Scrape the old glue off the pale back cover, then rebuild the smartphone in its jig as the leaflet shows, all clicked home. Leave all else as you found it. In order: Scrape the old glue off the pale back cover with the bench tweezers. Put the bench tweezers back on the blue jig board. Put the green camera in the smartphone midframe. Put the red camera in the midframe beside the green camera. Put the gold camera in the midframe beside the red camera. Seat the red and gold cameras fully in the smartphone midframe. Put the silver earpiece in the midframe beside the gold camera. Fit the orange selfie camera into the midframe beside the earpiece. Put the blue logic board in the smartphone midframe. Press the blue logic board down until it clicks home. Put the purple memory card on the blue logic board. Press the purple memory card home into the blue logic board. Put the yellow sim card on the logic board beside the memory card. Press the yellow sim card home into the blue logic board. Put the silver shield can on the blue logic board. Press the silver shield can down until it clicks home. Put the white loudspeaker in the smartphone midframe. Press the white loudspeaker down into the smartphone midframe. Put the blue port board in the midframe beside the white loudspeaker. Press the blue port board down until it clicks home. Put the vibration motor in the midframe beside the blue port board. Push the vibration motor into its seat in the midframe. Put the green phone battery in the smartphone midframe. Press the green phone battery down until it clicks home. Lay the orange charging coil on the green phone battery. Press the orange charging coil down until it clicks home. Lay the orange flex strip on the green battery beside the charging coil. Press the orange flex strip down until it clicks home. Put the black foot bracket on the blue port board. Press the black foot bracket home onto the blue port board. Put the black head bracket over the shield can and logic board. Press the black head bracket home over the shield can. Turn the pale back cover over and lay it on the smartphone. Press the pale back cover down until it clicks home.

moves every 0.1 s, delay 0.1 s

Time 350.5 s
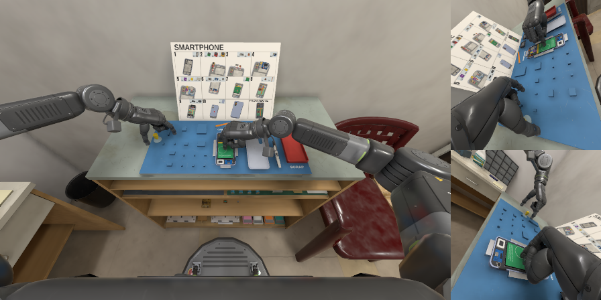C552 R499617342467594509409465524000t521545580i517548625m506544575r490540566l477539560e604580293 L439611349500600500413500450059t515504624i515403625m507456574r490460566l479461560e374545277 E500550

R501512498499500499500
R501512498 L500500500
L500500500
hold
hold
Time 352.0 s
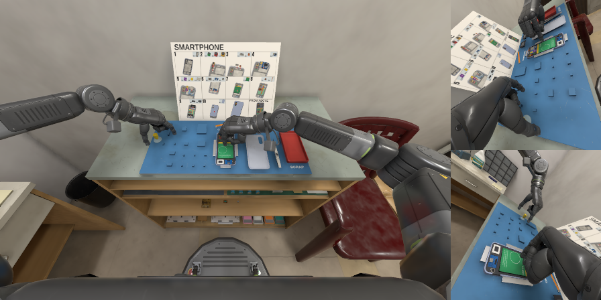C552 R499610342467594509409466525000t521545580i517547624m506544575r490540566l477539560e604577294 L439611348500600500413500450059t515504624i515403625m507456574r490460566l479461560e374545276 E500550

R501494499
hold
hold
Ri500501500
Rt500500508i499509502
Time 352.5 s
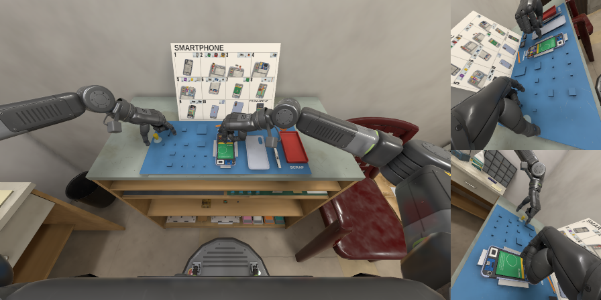C552 R499608342467594509409466525000t521545580i517547624m506544575r490540566l477539560e604575294 L439612349500600500413500450059t515504624i515403625m507456574r490460566l479461560e374546277 E500550

Rt498491530i497528505
Rt496467543i498546502l501500500
Rt495449534i499548497
Rt497454516
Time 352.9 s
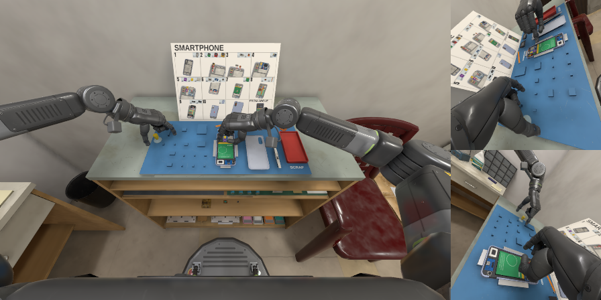C552 R499608342467594509409466525019t518528617i515580629m506544575r490540566l478539560e604575294 L439612349500600500413500450059t515504624i515403625m507456574r490460566l479461560e374546277 E500550

Rt498471501
Rt499487498
hold
hold
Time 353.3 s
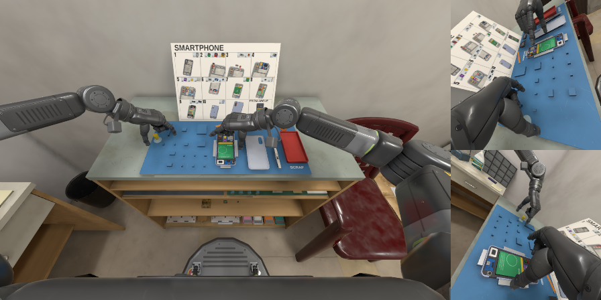C552 R499608342467594509409466525071t515488623i515604624m506544575r490540566l478539560e604575294 L439612349500600500413500450059t515504624i515403625m507456574r490460566l479461560e374546277 E500550

R506493502500500499500t500508501i500496501
R513488506500499498500t500511501i500491501
R521488510501499497500t500512501i500488501
R526495512501498496500t500510499i500491500
R529499514501498495500t500511493i500491492
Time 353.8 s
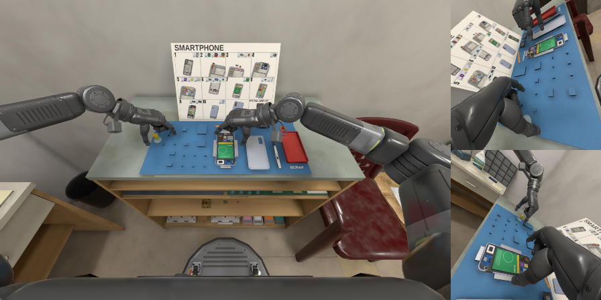C552 R504605344469595509408468524056t515498624i515595626m506544575r490540566l478539560e606573294 L439612349500600500413500450059t515504624i515403625m507456574r490460566l479461560e374546277 E500550

R530499515501498495500t501513484i500489486
R529499514501498495500t501511484i501489483
R529499514501498495500t501509488i501490488
R529499514501499494500t500504495i501497495
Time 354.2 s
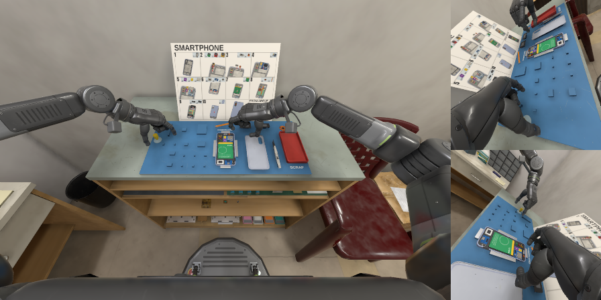C552 R515605350475596509406474521033t516514611i515580613m506544575r490540566l478539560e608572292 L439612349500600500413500450059t515504624i515403625m507456574r490460566l479461560e374546277 E500550

R529499514501499494500t500503499i500497499
R530498514501498495500t500501500i500499500e503491500
R529498514501498495500t500503499i500496499m500500498r500500498l501501498
R529499514501498495500t500502500i500499500m501500500r500500501l501500500
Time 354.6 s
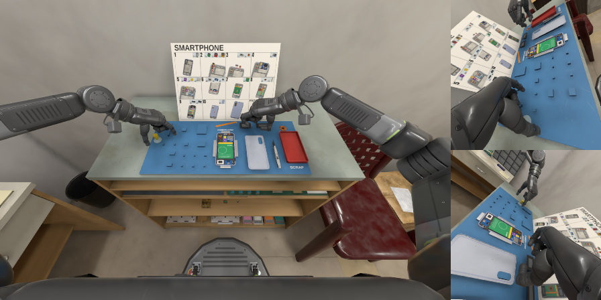C552 R527605356482598510404480518026t516518607i516575608m506544575r490540566l478539560e609570291 L439612349500600500413500450059t515504624i515403625m507456574r490460566l479461560e374546277 E500550

R529500514501498494500t500502499i500497499m500500499r500500499l501500499
R529499515501498495500t501500500i500499500m500500501r500500501l500500501
R529498514502498495500t500499500
R529499514501498495500t500502500i500497500m500500498r500500498l500501498
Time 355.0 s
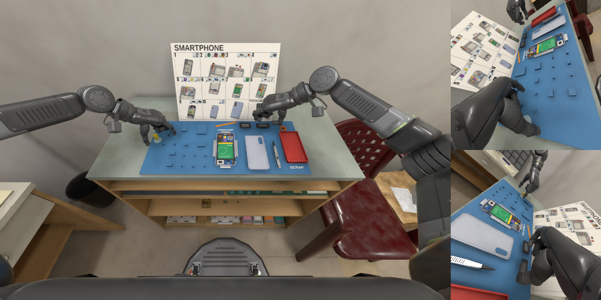C552 R539605362489599511402487515022t516521606i517572607m506544574r490540565l479539559e610568292 L439612349500600500413500450059t515504624i515403625m507456574r490460566l479461560e374546277 E500550

R529499514501499494500t500499500i500500501m500499500r500500501l501500500
R529499514501499494500t500503500i500498500m500500499r500500499l501500499
R528499514502498494500t500500501i500502500m500500501r500500502l500500501
R528501514501498495500r500500501
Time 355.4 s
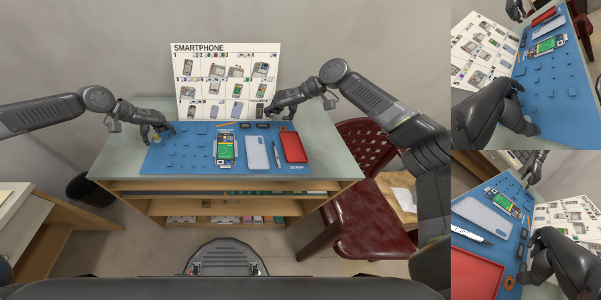C552 R550605368495599512401494513022t516521606i517571608m506543573r490540565l479539559e609566293 L439612349500600500413500450059t515504624i515403625m507456574r490460566l479461560e374546276 E500550

R526504512501498495500t500499500m500500501l500500501
R518510508e497498503
R509517504
R503522501
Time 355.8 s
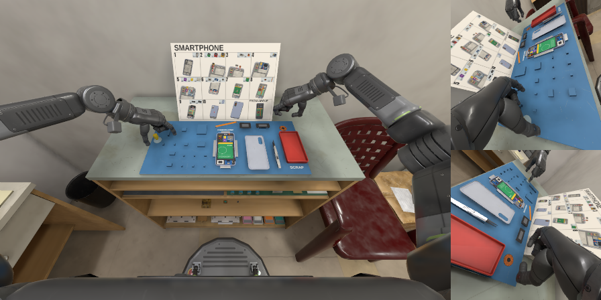C552 R560607373501599513401500511022t516521607i517573607m506544574r490540566l479539560e607565294 L439612349500600500413500450059t515504624i515403625m507456574r490460566l479461560e374546276 E500550

R501523499
R500522499
R500520499
R500512499
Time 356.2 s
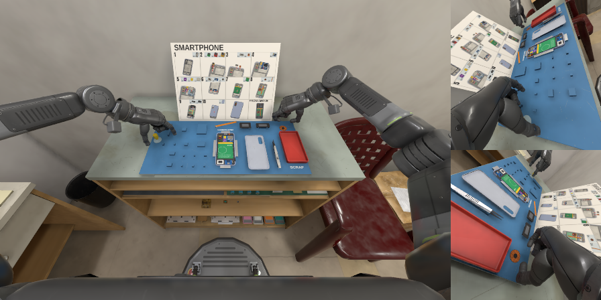C552 R561616373501599513401500511022t516521606i517573607m506544574r490540566l479539560e606568294 L439611348500600500413500450059t515504624i515403625m507456574r490460566l479461560e374546276 E500550

R500504499
hold
hold
hold
hold
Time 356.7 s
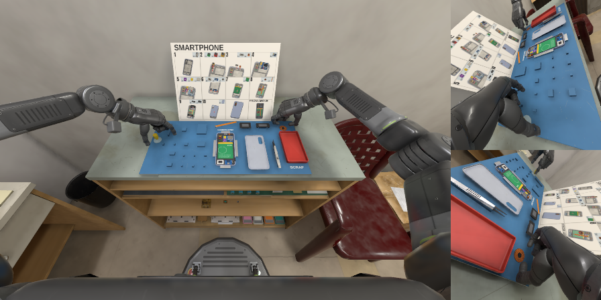C552 R561619373501599514401500511022t516521606i517573607m506544574r490540566l479539560e606570294 L439611348500600500413500450059t515504624i515403625m507456574r490460566l479461560e374546276 E500550

hold
R500499498505500499500
R500500497511500499500
R500501496517500498500
R501502496521500498500
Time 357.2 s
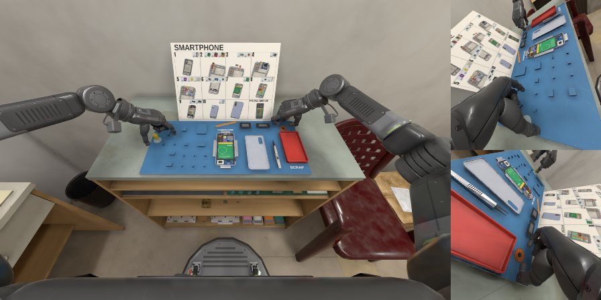C552 R561620373503597523401500511022t516521606i517573607m506544574r490540566l479539560e609571292 L439612348500600500413500450059t515504624i515403625m507456574r490460566l479461560e374546276 E500550

R500502497522500499500e521505475
R500502497522500499500
R499502497518500499500
R499502497513500499500
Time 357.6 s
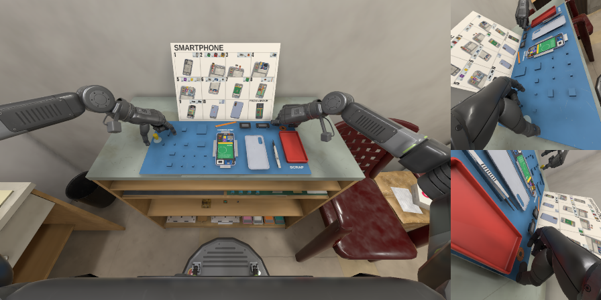C552 R561620374505587550401499511022t516521606i517573607m506544574r490540566l479539560e617573282 L439611349500600500413500450059t515504624i515403625m507456574r490460566l479461560e374546277 E500550

R500504499
R501507499503500500500
hold
R500502499
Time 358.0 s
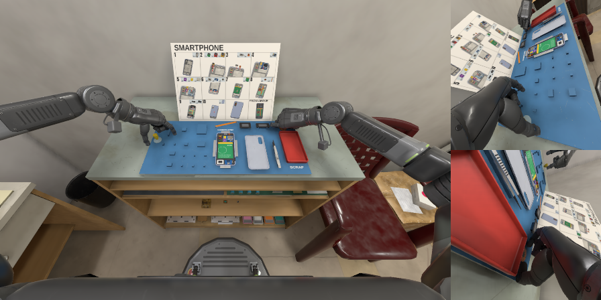C552 R561622374505582557401499511022t516521606i517573607m506544574r490540566l479539560e619574279 L439612349500600500413500450059t515504624i515403625m507456574r490460566l479461560e374546277 E500550

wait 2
Rt501505501i500496501
hold
Rt501505500i500495500
Ri501495500
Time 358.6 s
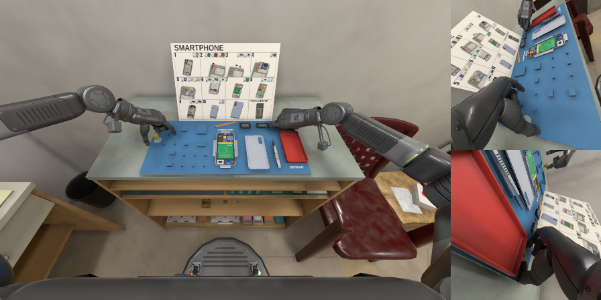C552 R561622374505582558401499511019t516523607i517571608m506544574r490540566l479539560e619575279 L439612349500600500413500450059t515504624i515403625m507456574r490460566l479461560e374546277 E500550

Ri501495500
Rt501502500i501495500
Ri501495500
Rt501502500i501494500
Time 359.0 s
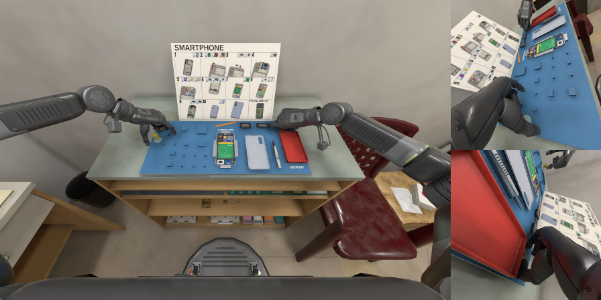C552 R560622374505582558401498511015t517527606i517568608m506544574r490540566l479539560e619575279 L439612349500600500413500450059t515504624i515403625m507456574r490460566l479461560e374546277 E500550

Rt500503500
Rt500500499i501497498r500500499l500500499
Rt500502499i501496498m500500497r500500497l500500497
Rl501500497
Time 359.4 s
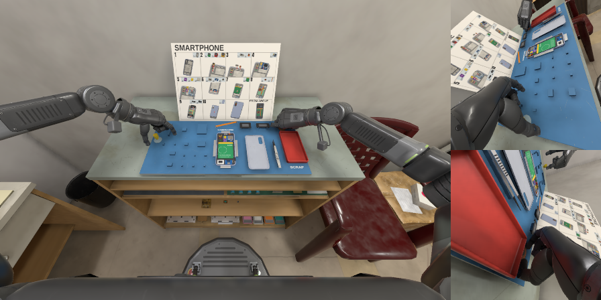C552 R560622374505582558401498511013t517527607i517567609m506544574r490540566l479539560e619575279 L439612349500600500413500450059t515504624i515403625m507456574r490460566l479461560e374546277 E500550

Rt500503499i500495498m500500497r500500497
Rm500500497r500500497l501501498
Rm500500497l500500498
Rm500500497r500500497l500500498
Rm500500497l500500498
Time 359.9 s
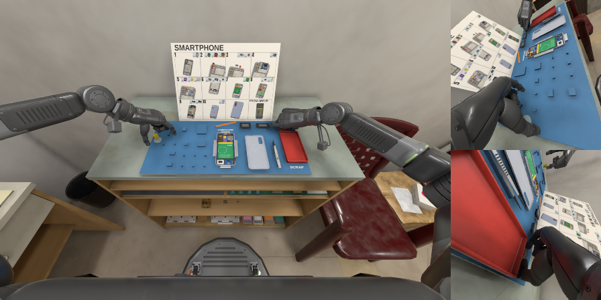C552 R560622374505582558401499511014t517527606i517567608m506544569r490540561l479540555e619575279 L439612349500600500413500450059t515504624i515403625m507456574r490460566l479461560e374546277 E500550

R502500498
R502494498m500501498r500501499l500501498
R501487499
R499480499i501496499
R498480498r500501500l500500501
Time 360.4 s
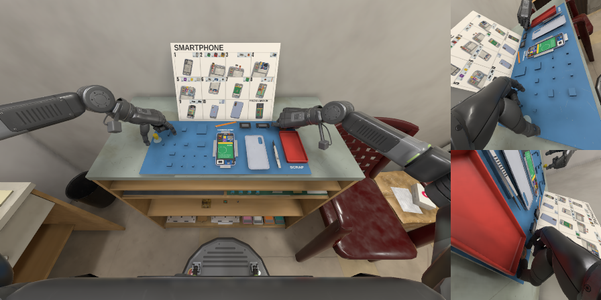C552 R561620374505582557401499511014t517527606i517567608m506544566r490541559l478540553e619574278 L439612349500600500413500450059t515504624i515403625m507456574r490460566l479461560e374546277 E500550

R495484496500503499500m500499501
R489490494500507499500t500502499m500499502r500501501e501492502
R482495491500511500500r500500501l501500501e501492502
R478497489500514500500
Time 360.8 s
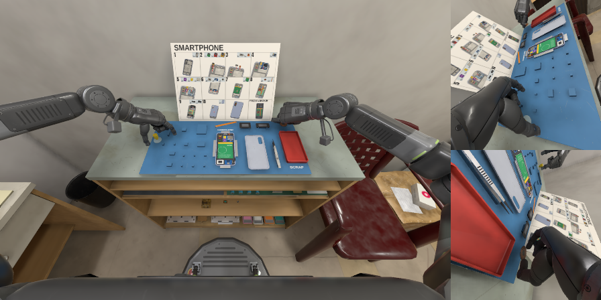C552 R559615373508582557401500515014t517527606i518567608m506544567r490542559l478540554e620571279 L439611349500600500413500450059t515504624i515403625m507456574r490460566l479461560e374546277 E500550

R474499486500517500500
R470499484500519500500
R468500484500520501500
R469498485500520501500
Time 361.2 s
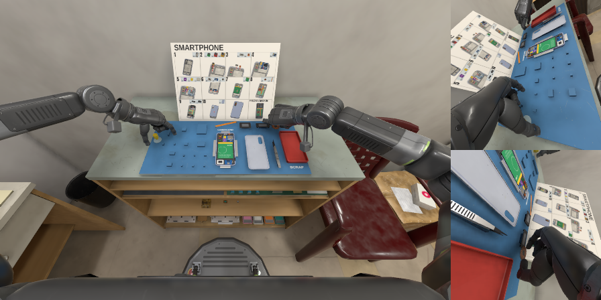C552 R549614367521582553407500536014t517527606i518567608m506544568r490541560l479540554e618571281 L439611349500600500413500450059t515504624i515403625m507456574r490460566l479461560e374546277 E500550

R469499485500520500500
R469498485501520500500
R470499485501520500500t501503499
R470498485501520500500m500500499r500500499
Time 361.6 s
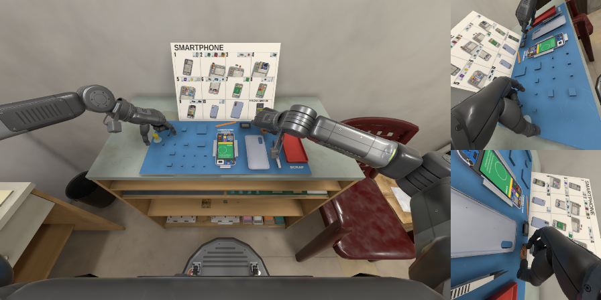C552 R538614362534582546420499559014t517527606i518567608m506544568r490541560l479540554e610578288 L439611349500600500413500450059t515504624i515403625m507456574r490460566l479461560e374546277 E500550

R470499485500520500500t501504499i501495498l500500499
R470499485500520500500i500495498m500501498r500501498
R470500485500520499500
R470499485500520499500
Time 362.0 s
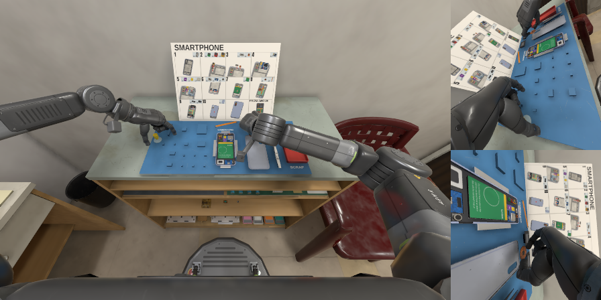C552 R526614356544582536439498579014t518527607i517567608m506544567r490542559l479540554e595584297 L439611349500600500413500450059t515504624i515403625m507456574r490460566l479461560e374546277 E500550

R470499485500520500500i501496499e449506518
R471499485500520500500
R471499485500520500500t500503499i501497499
R470500485499519500500m500499501r500499501e452488515
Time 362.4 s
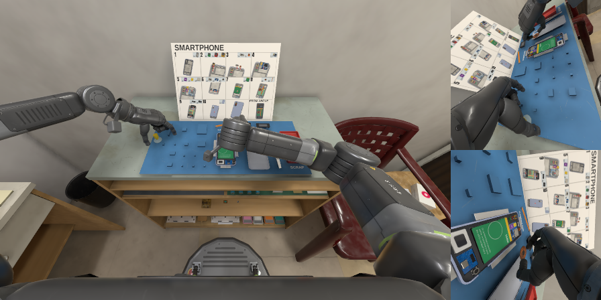C552 R515614350553582523463499593014t518527607i517567608m506545566r490542558l479540553e575587304 L439612349500600500413500450059t515504624i515403625m507456574r490460566l479461560e374546277 E500550

R471499486499517500500m500499502l500500501e459451525
R476498488500517499500e463435525
R482498490501516499500e465446516
R486501491500513500500e470469507
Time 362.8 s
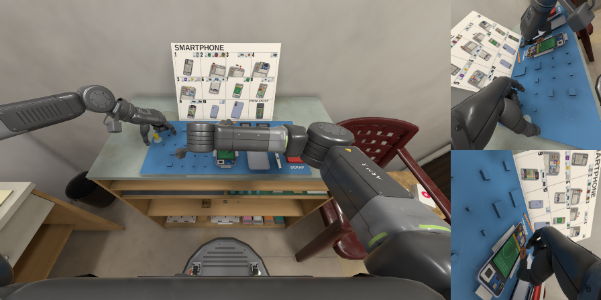C552 R503614344557582509486499599014t518527607i518567609m506544567r490541559l478540554e558574312 L439612349500600500413500450059t515504624i515403625m507456574r490460566l479461560e374546277 E500550

R490504493500508501500i500496498e479483503
R494507495500505501500e487492501
R497510498i500497499e492499499
R499511499e495501499
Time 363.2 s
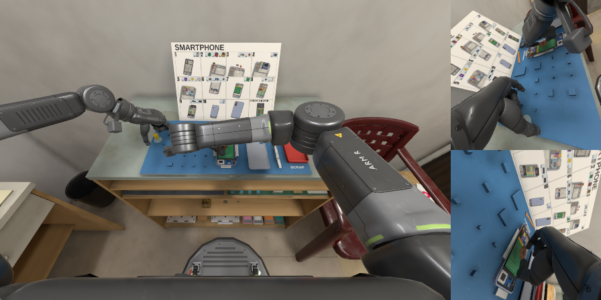C552 R499616341558582501500498600014t518527607i517567608m506544568r490541559l478540554e550565314 L439611349500600500413500450059t515504624i515403625m507456574r490460566l479461560e375545277 E500550

R501508499r499500501e498500500
hold
hold
hold
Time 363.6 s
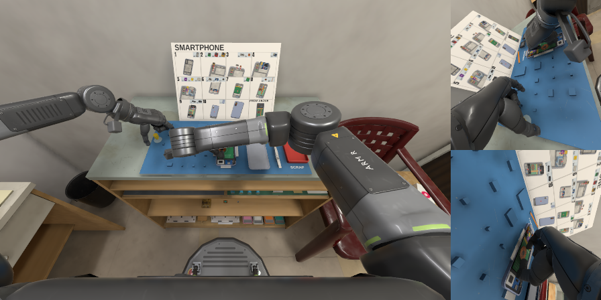C552 R498619341558582501500499600014t518527607i517567609m506544568r490541560l478540554e548565314 L439612348500600500413500450059t515504624i515403625m507456574r490460566l479461560e374545277 E500550

hold
hold
R502500500
R502501500e499493501
Re498491501
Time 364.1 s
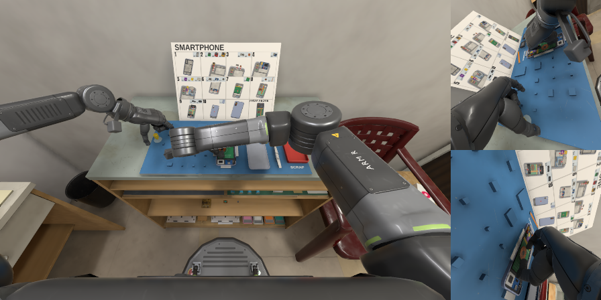C552 R498619341558582501500499600014t518527607i517567609m506544568r490541560l478540554e548565314 L439611348500600500413500450059t515504624i515403625m507456574r490460566l479461560e374545277 E500550

R501500499t499502499
Rt500499500i500502500m500500503r500500502l500500502
R501500499t499495500i499505500m500500505r500499503
Rt499491501i499510500m500500505r500499505
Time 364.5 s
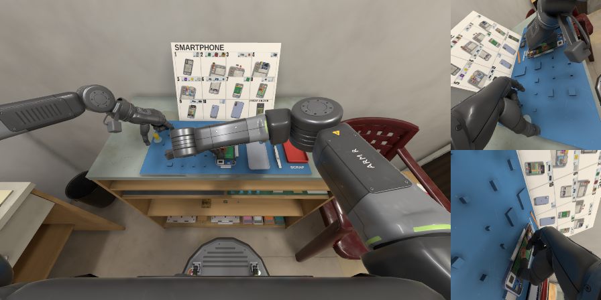C552 R499620341558582501500499600011t518528606i518565608m506544569r490541561l478540555e548562314 L439611349500600500413500450059t515504624i515403625m507456574r490460566l479461560e374545277 E500550

Rm500500504r500499503l500500502
hold
Rr500500501
Rl501500501
hold
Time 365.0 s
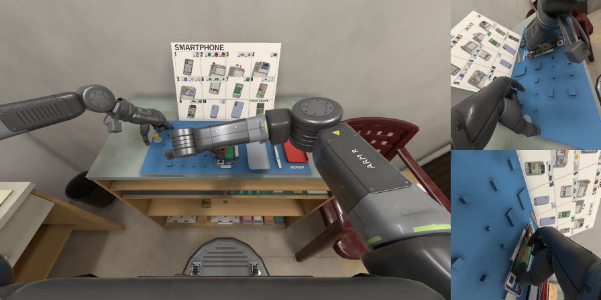C552 R499620341558582501500499600024t517520607i517574608m506543574r490540565l478540558e548563314 L439611348500600500413500450059t515504624i515403625m507456574r490460566l479461560e374545277 E500550

R501497499
R501494499l500499501e499494500
R501490499e499488501
R501486499e499484501
R501485499e499484501
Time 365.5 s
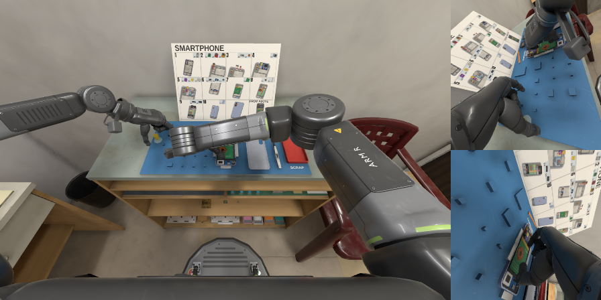C552 R499618341558582501500499600024t517520607i517574608m506543574r490540566l478539559e548560314 L439612349500600500413500450059t515504624i515403625m507456574r490460566l479461560e374545277 E500550

R501485499e499484501
R501492499e499490501
hold
R501498499
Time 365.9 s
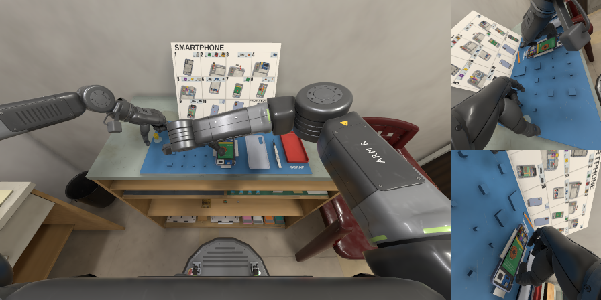C552 R499613341558582501500499600024t517520607i517574608m506543574r490540566l478539559e548555314 L439611348500600500413500450059t515504624i515403625m507456574r490460566l479461560e374545277 E500550

hold
hold
Rt504502501i500503502m500500501
Rt523513503i499518507m500499515r500500505l501500501
Rt543533498i501542506m498529545r499509535l500500517
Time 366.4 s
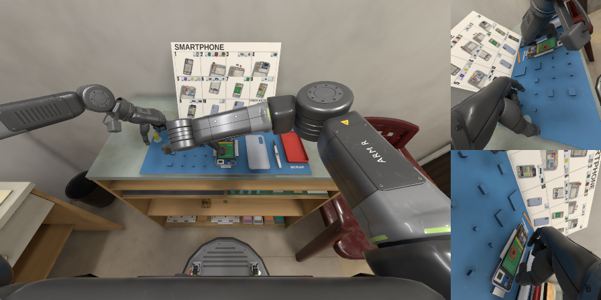C552 R499613341558582501500499600024t517520607i517575608m506543574r490540566l478539559e548554314 L439611348500600500413500450059t515504624i515403625m507456574r490460566l479461560e374545276 E500550

Rt547552484i505559491m497581545r495551554l492522541
Rt528562470i507550482m499603516r493594533l482563538
Rt503555466i509528483m501580488r494596498l480578513
Rt489535478i507510492m501535481l485560488
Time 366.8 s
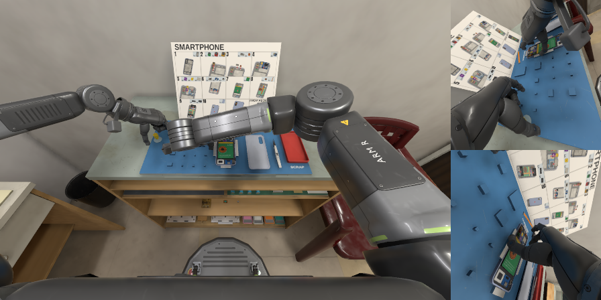C552 R499613341558582501500499600041t570568596i520633606m503613626r486584621l473559600e548554314 L439611348500600500413500450059t515504624i515403625m507456574r490460566l479461560e374545276 E500550

Rt492513491i503499502m500507494r500516489l494526485
Rt494495506i495477520m499479512r500496503l498506495
Rt492478513i490445530m499432515r502457520l503480512
Rt480465513i492419523m501403482r505414502l512442511
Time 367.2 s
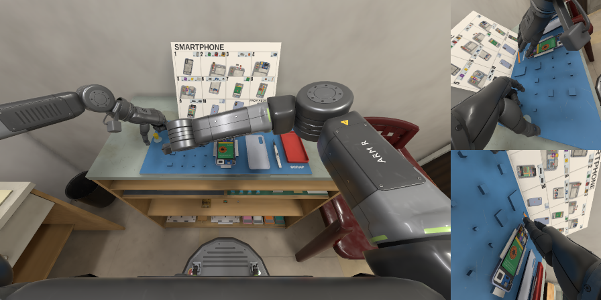C552 R499613341558582501500499600026t561600576i525638604m504643611r483640603l457619589e548554314 L439611348500600500413500450059t515504624i515403625m507456574r490460566l479461560e374545276 E500550

Rt469456502i497428508m503421455r507410466l519424480
Rt471465494i501455497m502462453r505441450l516442461
Rt481477494i501485497l510477461
Rt490489496i500496499m500499492l504497482
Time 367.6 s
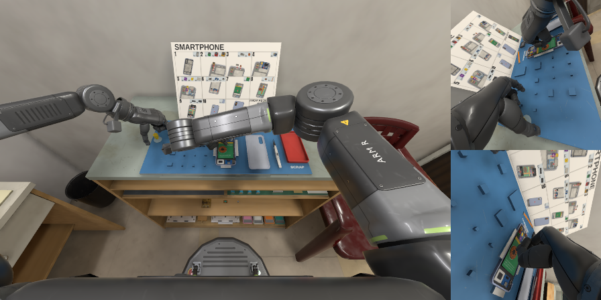C552 R499613341558582501500499600000t532556585i517554626m506544582r489542583l474541579e548554314 L439611348500600500413500450059t515504624i515403625m507456574r490460566l479461560e374545276 E500550

Ri500498500r500500494l501500493
R501499499499496503500t497497498i500496499r500501496
R501498498499488507500i500497499
R502498498498480511500i500499500
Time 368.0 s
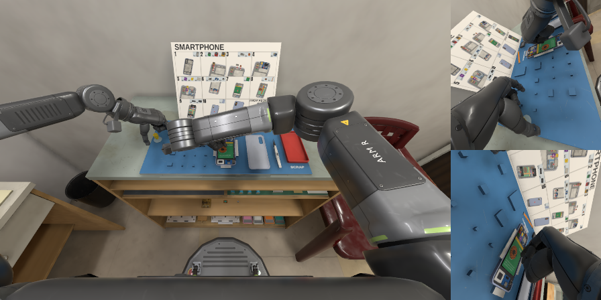C552 R499613341557582501499499600000t522545581i517549625m506543574r490540568l478538560e549554315 L439611348500600500413500450059t515504624i515403625m507456574r490460566l479461560e375545276 E500550

R503498498498476513500r500500499
R503498498498473515500
R502498498498473515500
R502498498497472516500e554499489
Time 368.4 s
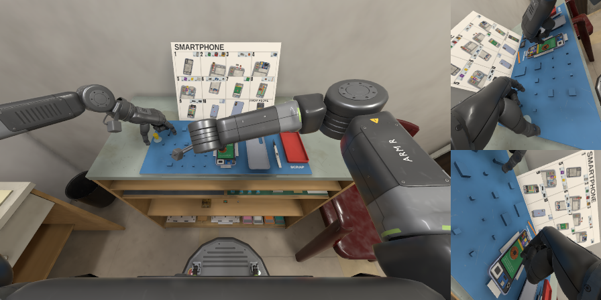C552 R498613341540590514469499595000t521544580i517548625m506543574r490540566l478538560e565553314 L439611348500600500413500450059t515504624i515403625m507456574r490460566l479461560e374545277 E500550

R503498498497472515500
R504498499497472516500
R503500499497472516500
R503500499497472516500
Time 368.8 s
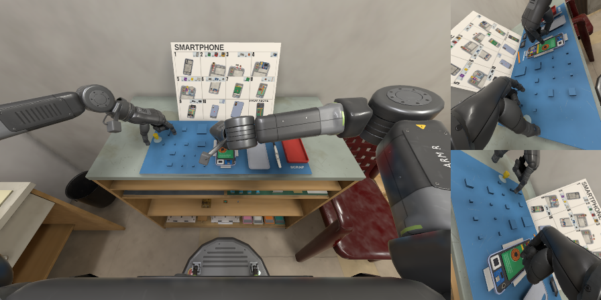C552 R498613341514597521436492577000t521544580i517548625m506543574r490540566l478538560e585554309 L439611348500600500413500450059t515504624i515403625m507456574r490460566l479461560e374545276 E500550

R503500500497472516500e534499481
R503500500498476514500
R503499501498482511500
R502500500498487508500
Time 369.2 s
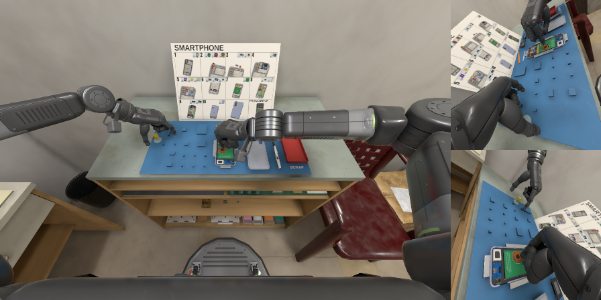C552 R497614341487598518416480549000t521544580i517548625m506543574r490540566l478538560e599555302 L439612349500600500413500450059t515504624i515403625m507456574r490460566l479461560e374546277 E500550

R501499501499489507500e500480500
R501500500499489506500e498479501
R502500501499489506500
R501503501499490506500
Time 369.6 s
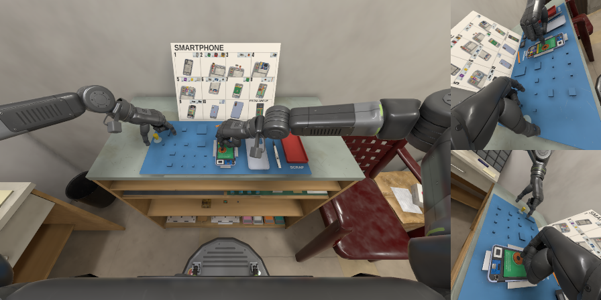C552 R497614341475596513411472535000t521544580i517548625m506543574r490540566l478538560e600548301 L439612349500600500413500450059t515504624i515403625m507456574r490460566l479461560e374546277 E500550

R501505500499491506500
hold
hold
hold
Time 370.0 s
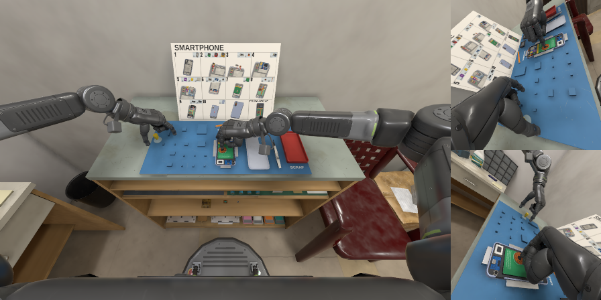C552 R497616341467594508409466525000t521544580i517548625m506543574r490540566l478538560e602557300 L439612349500600500413500450059t515504624i515403625m507456574r490460566l479461560e374546276 E500550

hold
hold
hold
R500504500501500500500
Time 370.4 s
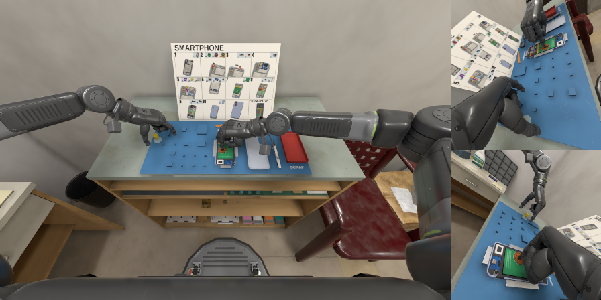C552 R497615341467594508409466525000t521544580i517548625m506543574r490540566l478538560e602557300 L439612349500600500413500450059t515504624i515403625m507456574r490460566l479461560e374546277 E500550

R498509500
R499511499
R500509499
R501508499
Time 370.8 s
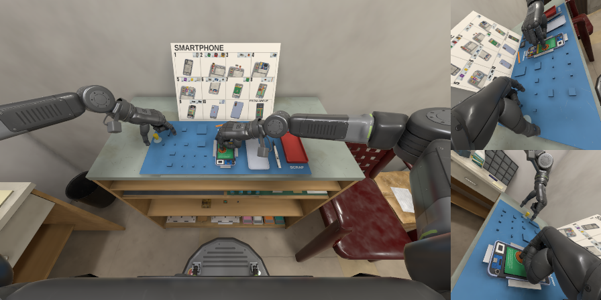C552 R496618342466594509410465525000t521544580i517547624m506543574r490540566l478538560e601558300 L439612349500600500413500450059t515504624i515403625m507456574r490460566l479461560e374546277 E500550

R501508499
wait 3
R501507499
R501500499
R501493499
